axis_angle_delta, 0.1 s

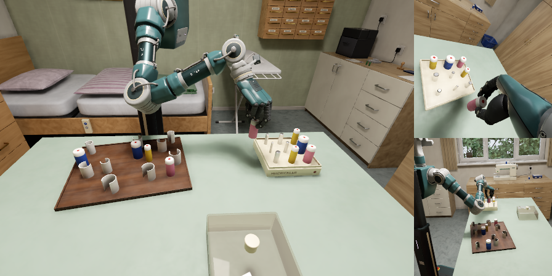R 489 -375 170, -1 0 -100, 85 -53 -1, 21, tips 15 27 124, 24 63 126, 6 63 125, -10 43 56, -22 42 51. Base. Camera 473 -997 487, -19 82 -54, 97 24 3

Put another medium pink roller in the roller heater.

position: 5.3 2.2 0.0; rotation: 0.51 -0.75 0.42 0.6; gripper: 0.6; thumb: 0.1 1.2 -0.3; index: -0.1 -0.6 -0.2; middle: 0.0 -0.6 -0.2; ring: 0.0 0.0 0.0; little: 0.0 0.0 0.0
